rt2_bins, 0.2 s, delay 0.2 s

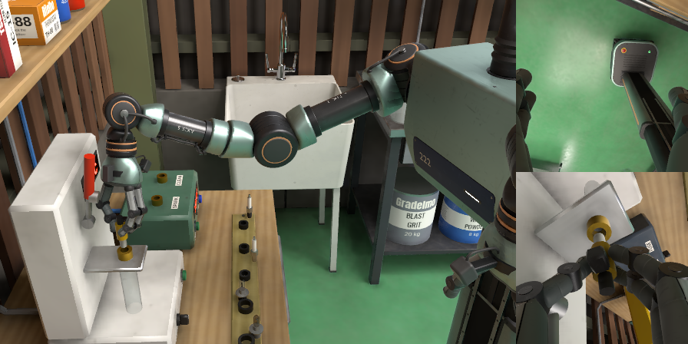R 703 -251 1186, 17 28 -94, -71 70 8, 13, tips 0 -16 145, 12 14 146, -12 13 146. L 314 326 1345, 0 0 -100, 0 -100 0, 126, tips 0 75 145, 12 -74 147, -12 -74 147. Camera 720 647 1824, -28 -81 -51, -94 33 0

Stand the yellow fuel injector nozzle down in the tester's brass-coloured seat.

0 127 128 125 132 125 128 254 128 128 128 128 128 128 128 128 128 128 128 128 128 128 128 0 128 128 128 128 128 128 128 128 128
